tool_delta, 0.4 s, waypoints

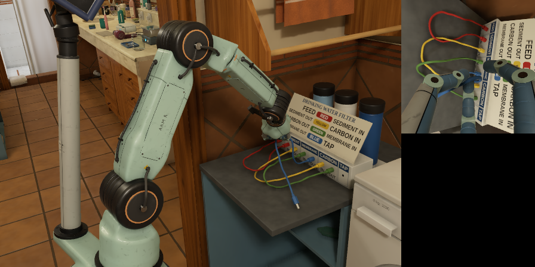R 215 573 1227, 14 70 70, 92 -35 17, 17, tips 0 -6 146, 30 17 147, -7 5 146. Base. Camera 1487, -3 41 91, 100 7 0

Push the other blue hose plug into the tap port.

R484462504501500500496t500502499i500500500m503497498 B500500500
